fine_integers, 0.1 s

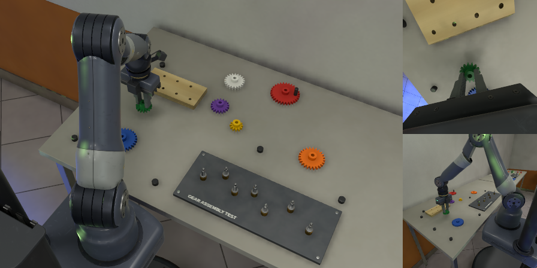R 471 169 63, 1 1 -100, -1 -100 -1, 22. Base. Camera -330 -480 1177, 54 30 -78, 49 -87 0
47082,16906,6264,-31346,152,-106,2163,0,0,0

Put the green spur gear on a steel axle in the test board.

45346,13004,8408,-31352,426,-97,0,-6,-4,1
